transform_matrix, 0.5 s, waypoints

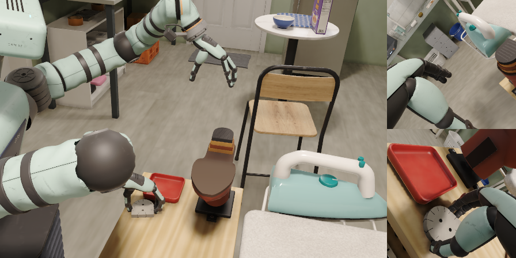R 449 9 12, 0 1 -100, 100 5 0, 49, tips 13 9 104, 18 71 105, 4 71 105. L 613 184 279, 0 0 -100, -97 24 0, 81, tips 13 11 103, 18 -89 104, 3 -89 106. Base. Camera 510 -736 673, 6 86 -50, 100 -4 5
right matrix: -0.050 0.999 -0.003 0.449 0.999 0.050 0.006 0.009 0.006 -0.003 -1.000 0.012; gripper: 0.049; thumb: 0.013 0.009 0.104; index: 0.018 0.071 0.105; middle: 0.004 0.071 0.105
left matrix: -0.240 -0.971 -0.002 0.613 -0.971 0.240 -0.003 0.184 0.004 0.002 -1.000 0.279; gripper: 0.081; thumb: 0.013 0.011 0.103; index: 0.018 -0.089 0.104; middle: 0.003 -0.089 0.106
base: 0.000 0.000 0.000

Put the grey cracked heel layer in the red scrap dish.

right matrix: -0.042 0.999 0.003 0.459 0.999 0.042 -0.004 0.025 -0.004 0.003 -1.000 0.044; gripper: 0.034; thumb: 0.014 0.024 0.103; index: 0.018 0.061 0.105; middle: 0.004 0.065 0.104
left matrix: -0.239 -0.971 -0.002 0.613 -0.971 0.239 -0.005 0.184 0.006 0.000 -1.000 0.279; middle: 0.003 -0.090 0.105
